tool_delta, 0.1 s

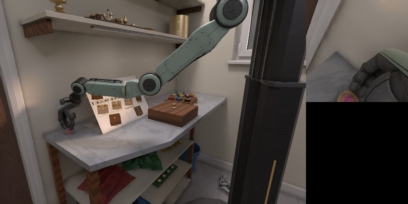R -464 366 829, 0 100 0, -86 0 51, 24, tips 20 35 149, 31 78 150, 8 78 150, -14 48 80. Base. Camera 402, 0 27 96, 100 0 0

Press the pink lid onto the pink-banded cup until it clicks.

R500500510500500500491t500505500i500496500m500494500r500500499
